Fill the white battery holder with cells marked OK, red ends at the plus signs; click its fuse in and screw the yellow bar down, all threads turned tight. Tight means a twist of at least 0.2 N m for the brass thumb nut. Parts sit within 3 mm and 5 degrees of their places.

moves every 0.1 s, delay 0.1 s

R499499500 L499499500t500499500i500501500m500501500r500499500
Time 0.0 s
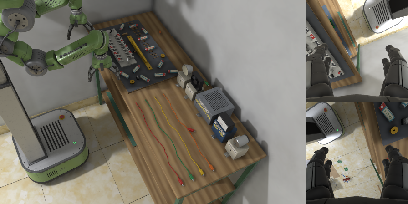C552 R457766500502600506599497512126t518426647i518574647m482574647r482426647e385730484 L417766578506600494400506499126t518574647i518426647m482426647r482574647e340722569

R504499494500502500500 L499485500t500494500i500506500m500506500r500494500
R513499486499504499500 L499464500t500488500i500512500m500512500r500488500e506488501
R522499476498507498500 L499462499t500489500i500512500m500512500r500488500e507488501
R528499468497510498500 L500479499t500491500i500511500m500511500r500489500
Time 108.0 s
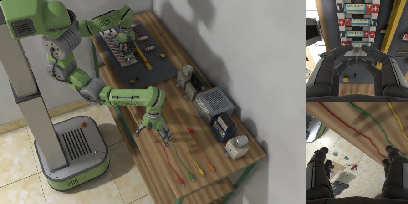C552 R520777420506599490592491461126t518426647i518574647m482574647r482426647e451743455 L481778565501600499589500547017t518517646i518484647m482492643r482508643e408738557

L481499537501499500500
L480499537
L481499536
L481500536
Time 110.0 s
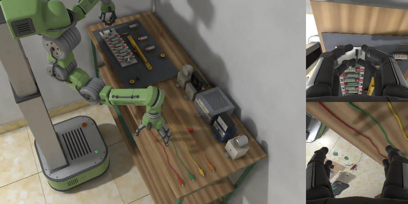C552 R520777420506599490592491461126t518426647i518574647m482574647r482426647e451743455 L449782634502600500588498548017t518517646i518484647m482492643r482508643e399736577

L499511499
L499508500
L499505500
hold
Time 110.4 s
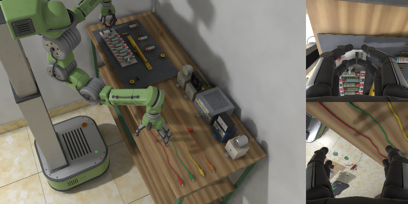C552 R520777420506599490592491461126t518426647i518574647m482574647r482426647e451743455 L450786634502600500588498548017t518517646i518484647m482492643r482508643e399739576

hold
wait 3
L500500499
hold
hold
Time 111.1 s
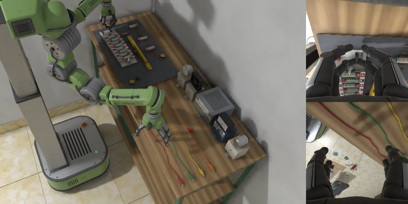C552 R520777420506599490592491461126t518426647i518574647m482574647r482426647e451743455 L450787633502600501588498548017t518517646i518484647m482492643r482508643e399739576

hold
L498501500
L498504500
L499505500
L499505500
L499505500
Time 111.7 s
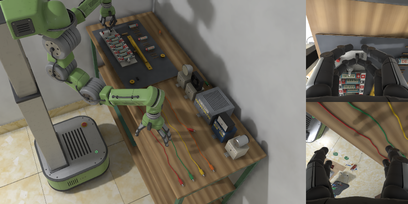C552 R520777420506599490592491461126t518426647i518574647m482574647r482426647e451743455 L449788633502600500588498548017t518517646i518484647m482492643r482508643e398740576

L498506499
hold
L499505500
L499505500500500500500
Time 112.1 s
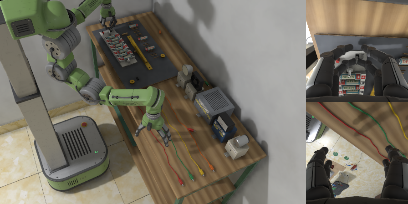C552 R520777420506599490592491461126t518426647i518574647m482574647r482426647e451743455 L450789633502600501588498548017t518517646i518484647m482492643r482507642e398740576

hold
hold
L498502500
L498500500
L499500500
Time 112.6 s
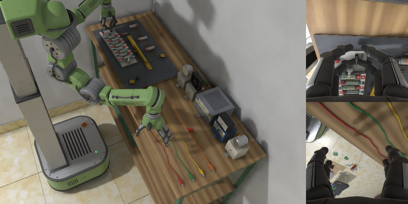C552 R520777420506599490592491461126t518426647i518574647m482574647r482426647e451743455 L450789633503600501588497548017t518517646i518484647m482492642r482507642e398740576

hold
hold
Lm500499499r500502500
Lm500488500r500512500
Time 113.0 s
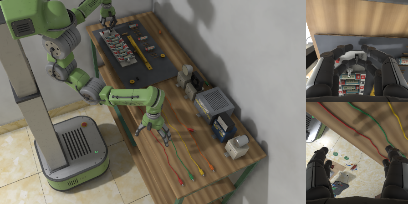C552 R520777420506599490592491461126t518426647i518574647m482574647r482426647e451743455 L450789633502600501588498548017t518517646i518484647m482492642r482507642e398740576

Lm500489499r500510499
Lm500488500r500511499
Lm500495503r500505503
Lm500501504r500500504
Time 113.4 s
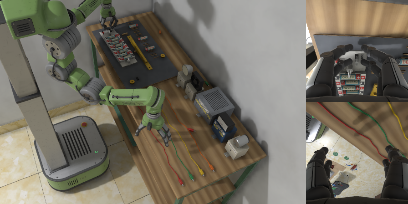C552 R520777420506599490592491461126t518426647i518574647m482574647r482426647e451743455 L450789633502600501588498548017t518517646i518484647m482480642r482518641e398740576

Lm500504503r500496503
Lm500504502r500497502
hold
hold
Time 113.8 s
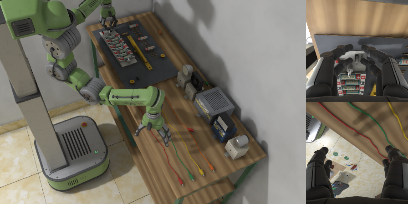C552 R520777420506599490592491461126t518426647i518574647m482574647r482426647e451743455 L450789633502600501588498548017t518517647i518484647m482482646r482517645e398740576

hold
L499488500t500497500i500503500m500502500r500499501
L498479499500497500500t500495500i500506500m500505500r500497501
L497482498500481500500r500496500
L495493495499464500500t500495500i500506500m500505500r500495500
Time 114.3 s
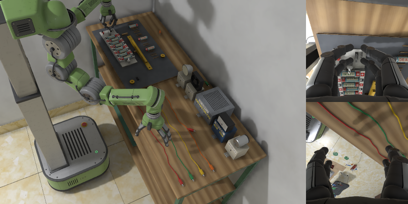C552 R520777420506599490592491461126t518426647i518574647m482574647r482426647e451743455 L450785633502600501587498549013t518514647i518486647m482485646r482516647e398739576

L495499494499454501500t500495500i500506500m500505500r500495500
L495500494499452501500t500495500i500506500m500505500r500495500
L497499493499452501500t500495500i500505500m500505500r500495500
L498499492499452500500t500496500m500505500r500495500
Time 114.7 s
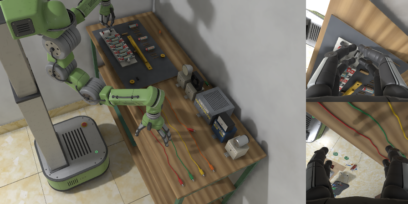C552 R520777420506599490592491461126t518426647i518574647m482574647r482426647e451743455 L448783631501600501546499589000t518508647i518492647m482490647r482511647e398741575

L499499492499452500500i500503499m500504500r500495500
L500499492499454500500t500496498i500507497m500504498r500496498e499502497
L501499494499460500500t500495497i500508496m500506497r500494497e500499498
L501500495499469500500e500499498
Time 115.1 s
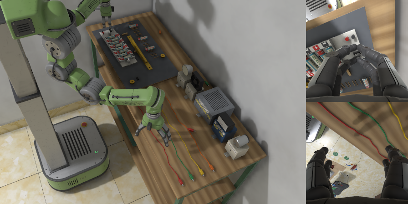C552 R520777420506599490592491461126t518426647i518574647m482574647r482426647e451743455 L448783628500600500480500598000t518506647i518493648m482494647r482507647e397743574

L500500497499482500500t500495498m500505498e500500499
L499499499500493500500
hold
L499500500t500496498i500507497
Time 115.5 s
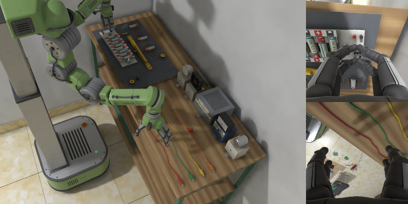C552 R520777420506599490592491461126t518426647i518574647m482574647r482426647e451742455 L448783627500600500453500588000t518506647i518494647m482494646r482507646e397743573

hold
L499500500i500506497
L499501500
L499503500
L499506500t500497498
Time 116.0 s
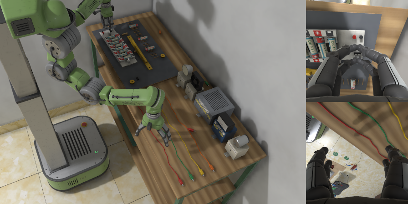C552 R520777420506599490592491461126t518426647i518574647m482574647r482426647e451742455 L448783627500600500452500588000t518506647i518494647m482494646r482507646e397743573

L498507500m500504498r500496498
L498507500
L498506499i500505498
hold
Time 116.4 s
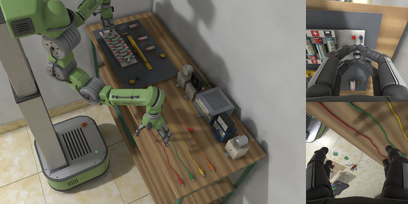C552 R520777420506599490592491461126t518426647i518574647m482574647r482426647e451742455 L448785627501600500452500588000t518507646i518494647m482495645r482507646e397745573

Lm500503499
hold
L498505499t500497499m500502499r500496499
L498508499
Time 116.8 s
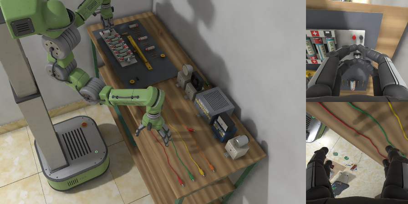C552 R520777420506599490592491461126t518426647i518574647m482574647r482426647e451743455 L448785627501600501452500588000t518506646i518494647m482495645r482507646e397745573

L497511499r500497499
L497513498
L497514498
L497514499i500504498
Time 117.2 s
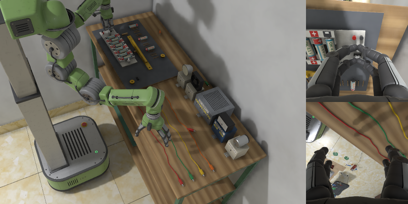C552 R520777420506599490592491461126t518426647i518574647m482574647r482426647e451742455 L448786626502600501452500588000t518507646i518494647m482493645r482506644e397746573

Lm500503500
L497511499t500497498
Lt500498498r500499500
Lm500502500
hold
L497509499
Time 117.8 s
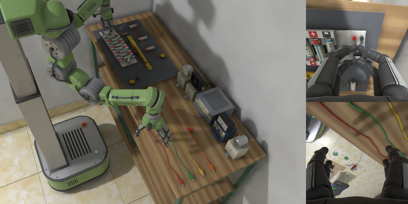C552 R520777420506599490592491461126t518426647i518574647m482574647r482426647e451743455 L448787626502600501452500588000t518507646i518494646m482494644r482507644e396746572

L497503499t500502500i500498499m500496501r500503501
L497497499t500511501i500489501m500488503r500512503
L497489500t500516501i500483501m500482503r500517503
L500482498499502501500i500484501m500484502r500516502
L512480488499510501500t500507500i500491500m500491500r500508500
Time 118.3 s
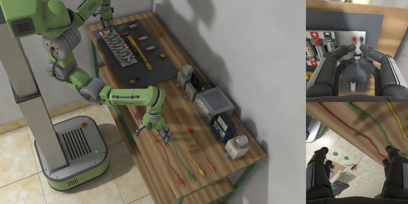C552 R521777420506599490592491461126t518426647i518574647m482574647r482426647e451743455 L448785626501600500452500588014t518516646i518486647m482485646r482515646e397745573

L525483478499521501500m500497500
L535489470500530501500t500499500
L540496466500534501500m500501500r500499500
L542500464499536501500i500501500
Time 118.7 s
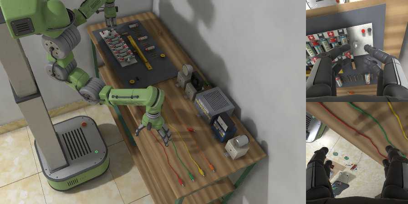C552 R520777420506599490592491461126t518426647i518574647m482574647r482426647e451742455 L456779619499600500477500597029t518523646i518478647m482477647r482523646e401739572

L543500464499536501500
L542499464500536500500m500501500
L542499464500536500500t500499500i500501500m500502500r500499500
L542499464500536500500
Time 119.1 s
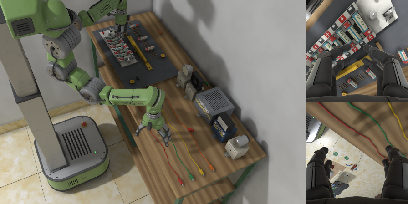C552 R521777420506599490592491461126t518426647i518574647m482574647r482426647e451742455 L474779603497600501527500596028t518522646i518478647m482478647r482522646e409736569

L542499464500536500500m500501500
L541500464501536500500
L540501465501534500500
L531504474500526500500
